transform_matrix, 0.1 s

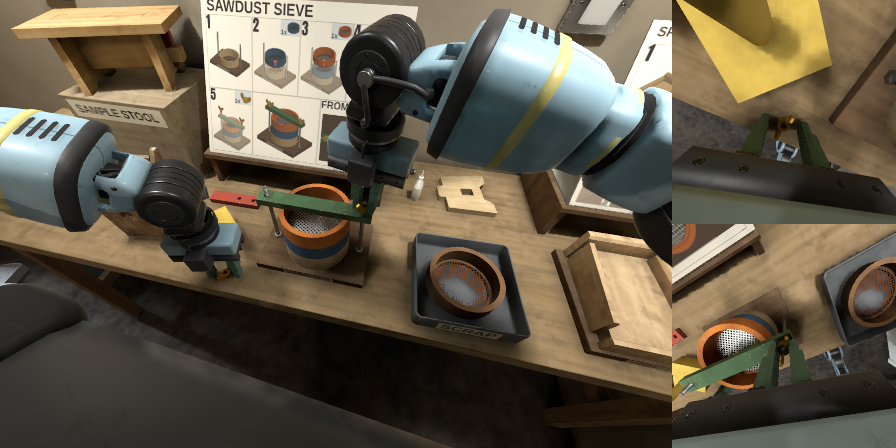R 502 58 939, 0 0 -100, -17 -99 0, 15. L 384 299 797, 0 0 -100, 29 -96 0, 40. Base. Camera 205 21 1251, 60 17 -78, 28 -96 0
right matrix: 0.986 -0.167 0.004 0.502 -0.167 -0.986 0.004 0.058 0.003 -0.004 -1.000 0.939; gripper: 0.015
left matrix: 0.956 0.292 -0.003 0.384 0.292 -0.956 -0.003 0.299 -0.004 0.002 -1.000 0.797; gripper: 0.040
base: 0.000 0.000 0.000

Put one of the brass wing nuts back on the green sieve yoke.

right matrix: 0.802 -0.597 -0.004 0.502 -0.597 -0.802 0.001 0.057 -0.004 0.001 -1.000 0.938; gripper: 0.000
left matrix: 0.956 0.292 -0.002 0.384 0.292 -0.956 -0.003 0.299 -0.003 0.002 -1.000 0.795
